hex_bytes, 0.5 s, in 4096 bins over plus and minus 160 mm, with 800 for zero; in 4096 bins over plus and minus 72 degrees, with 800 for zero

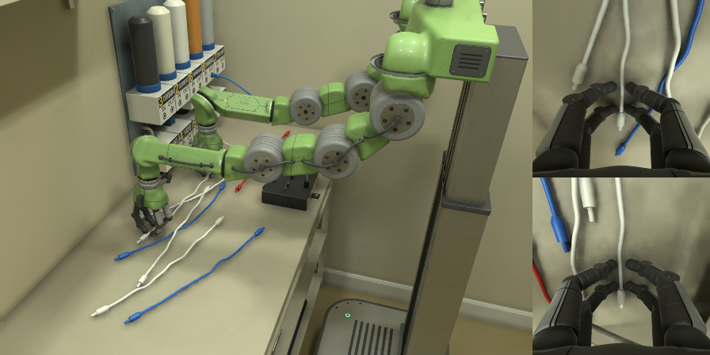R -182 857 1390, -1 100 0, -95 -1 31, 11, tips 19 -13 146, 18 14 146, -18 13 146, -18 -13 146. L -312 857 1085, -6 100 3, 89 7 -46, 11, tips 19 13 146, 18 -14 146, -18 -13 146, -18 12 146. Base. Camera 1691, 0 54 84, 100 -1 0

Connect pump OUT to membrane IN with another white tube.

800800800800800800FFF80085C8058007A98018007B680A800855803806802807800800800FCF7FF7B08018008457FE80084D8008007AF7F6800800800
